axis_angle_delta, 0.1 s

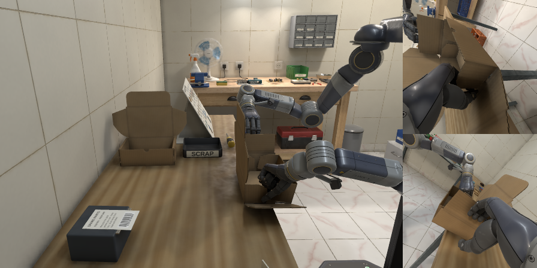R 495 -152 912, 1 42 -91, 3 91 42, 58, tips 15 11 124, 21 83 125, 4 83 125, -12 84 122, -26 83 111. L 509 117 826, 56 -1 -83, 1 100 0, 0, tips 16 -42 123, 16 -53 125, 6 -45 63, -10 -43 56, -22 -42 51. Base. Camera 699 874 1289, 0 -95 -32, -100 1 -1

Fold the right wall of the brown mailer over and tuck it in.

right position: 0.0 2.8 0.4; rotation: -1.00 0.01 0.00 4.1; gripper: 5.8; thumb: 0.0 0.0 0.0; index: 0.0 0.0 0.0; middle: 0.0 0.0 0.1; ring: 0.0 0.0 0.0; little: -0.1 0.4 -0.2
left position: 0.0 0.0 -0.3; rotation: 0.20 0.97 -0.15 0.6; gripper: 0.0; thumb: 0.7 -3.6 -2.2; index: 0.9 3.7 -2.4; middle: 0.0 0.0 0.0; ring: 0.0 0.0 0.0; little: 0.1 0.1 0.0
base: 0.0 0.0 0.0
